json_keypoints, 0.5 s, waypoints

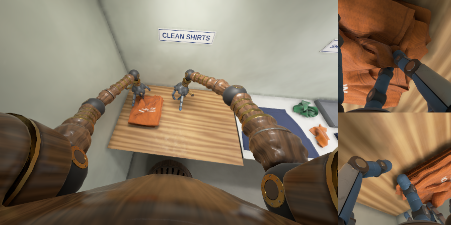R 774 -10 933, -14 31 -94, -19 93 33, 20, tips 0 -20 179, 146 0 157, 0 20 179, -146 0 158. L 780 341 911, 0 0 -100, 53 85 0, 0, tips 0 9 183, 124 0 174, 0 -10 184, -115 0 177. Base. Head 5 60. Camera 107 8 1820, 49 4 -87, 9 -100 0
{"right": {"points": [790.7, -46.7, 1046.0, 778.2, -28.7, 926.3, 770.5, 8.5, 939.5], "thumb": [0.0, -20.2, 179.0], "index": [146.1, 0.0, 157.5], "middle": [-0.2, 19.6, 178.8], "ring": [-145.5, 0.0, 157.5]}, "left": {"points": [779.7, 341.4, 1031.0, 784.9, 349.3, 911.0, 774.3, 332.4, 911.1], "thumb": [0.0, 9.2, 183.2], "index": [124.3, -0.5, 174.0], "middle": [0.4, -9.9, 183.6], "ring": [-115.1, 0.0, 176.7]}, "base": [0.0, 0.0, 0.000], "head": [0.086, 1.047]}

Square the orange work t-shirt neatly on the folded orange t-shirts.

{"right": {"points": [790.5, -46.8, 1046.0, 778.2, -28.6, 926.3, 770.5, 8.5, 939.5], "thumb": [0.0, -20.8, 178.7], "index": [145.5, 0.0, 157.5], "middle": [-0.2, 19.5, 178.8], "ring": [-145.5, 0.0, 157.8]}, "left": {"points": [803.5, 364.6, 1043.3, 808.7, 372.6, 923.2, 798.1, 355.7, 923.3], "thumb": [0.0, -25.0, 161.3], "index": [130.2, -0.4, 170.2], "middle": [0.3, 35.0, 151.7], "ring": [-115.2, 0.0, 176.6]}, "base": [0.0, -0.1, 0.000]}
